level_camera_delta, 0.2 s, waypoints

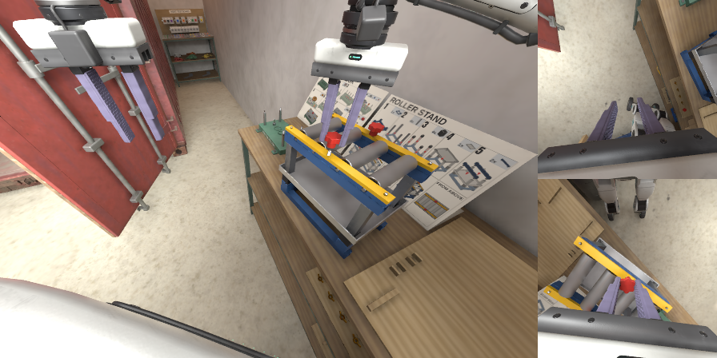R 142 214 341, 0 100 0, -88 0 47, 32. L -245 185 309, 0 100 0, 99 0 13, 46. Base. Head 15 45. Camera 531, 0 71 70, 100 0 0

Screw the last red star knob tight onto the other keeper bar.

R500506499499500500468 L500500500 B500500500
